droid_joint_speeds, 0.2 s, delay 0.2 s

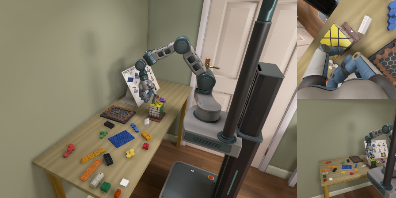R joints 69 -82 33 94 -9 69 21, 456 -50 112, -28 -1 -96, 96 -1 -28, 33, tips 0 -26 157, -23 0 97, 0 26 157, 14 0 132. Torso joints 574. Base. Camera 29 945 701, 35 -81 -47, -91 -42 4

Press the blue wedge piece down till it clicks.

[0.00, -0.01, 0.05, 0.03, 0.02, -0.09, -0.02, 0.79, 0.000, -0.005, 0.004, 0.000, 0.000, 0.000, 0.000, 0.000, 0.000, 0.000, 0.000, 0.000, -0.001, 0.000, 0.000, 0.00]
